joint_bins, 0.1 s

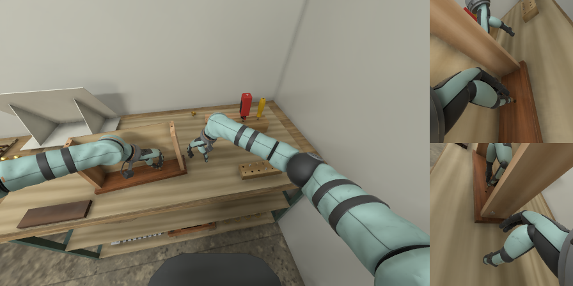R joints 68 16 -54 66 93 -77 14, 512 71 71, -19 -5 -98, 44 89 -13, 62, tips 12 2 105, 18 76 105, 4 77 105. L joints 52 74 -64 110 83 -41 16, 472 233 72, 3 -1 -100, -71 71 -3, 0, tips 13 -34 105, 18 -46 106, 3 -45 106. Torso joints 291. Base. Head 0 42. Camera 118 2 580, 69 0 -73, 0 -100 0

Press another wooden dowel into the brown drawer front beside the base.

128 128 128 128 128 128 128 195 128 128 128 128 128 128 128 128 128 127 127 128 127 127 129 127 0 128 128 128 128 128 128 128 128 128 128 128 128 128 128 128
